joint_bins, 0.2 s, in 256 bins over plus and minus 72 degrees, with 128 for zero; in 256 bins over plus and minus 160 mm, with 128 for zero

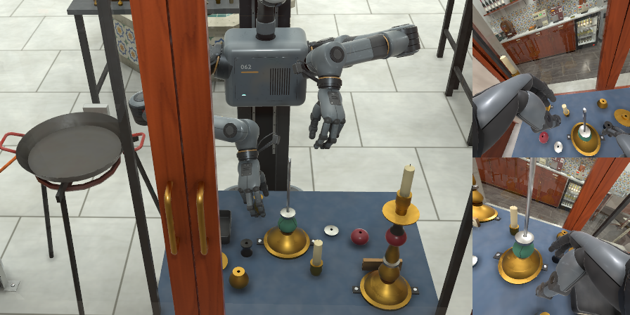R joints 66 53 -57 105 -130 73 -94, 578 -20 117, 7 30 -95, 97 -23 0, 76, tips 17 0 123, 28 93 125, 6 93 124, -13 40 67. L joints 111 74 -82 111 85 -73 91, 617 124 379, 11 -30 -95, -94 -35 0, 29, tips 16 -24 124, 26 -70 125, 6 -69 125, -13 -40 66. Torso joints 520. Base. Camera 1890 -49 1314, -79 -3 -61, -1 100 -3

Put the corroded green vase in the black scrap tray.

129 127 128 127 128 129 128 201 128 128 128 128 128 128 128 128 128 128 128 128 128 129 128 128 128 129 127 78 128 128 128 128 128 128 128 128 128 128 128 128 128 128 128 128
